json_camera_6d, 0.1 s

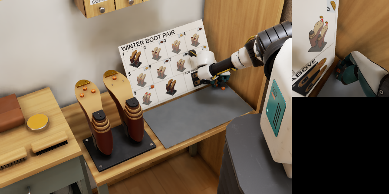R 329 -62 1736, 4 74 68, 79 -43 43, 5, tips 15 31 124, 16 59 125, 6 44 67, -10 41 60, -21 40 54. Base. Camera 1912, -4 -73 -68
{"arm": {"position": [0.329, -0.062, 1.736], "rotation": [-0.607, -0.520, 0.601, 0.794, -0.434, 0.426], "gripper": 0.005, "thumb": [0.015, 0.031, 0.124], "index": [0.016, 0.059, 0.125], "middle": [0.006, 0.044, 0.067], "ring": [-0.010, 0.041, 0.060], "little": [-0.021, 0.040, 0.054]}, "base": [0.000, 0.000, 0.000]}

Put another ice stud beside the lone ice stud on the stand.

{"arm": {"position": [0.328, -0.070, 1.730], "rotation": [-0.607, -0.520, 0.601, 0.794, -0.434, 0.425], "gripper": 0.000, "thumb": [0.016, 0.035, 0.123], "index": [0.016, 0.056, 0.124], "middle": [0.006, 0.044, 0.067], "ring": [-0.010, 0.042, 0.059], "little": [-0.021, 0.040, 0.054]}, "base": [0.000, 0.000, 0.000]}
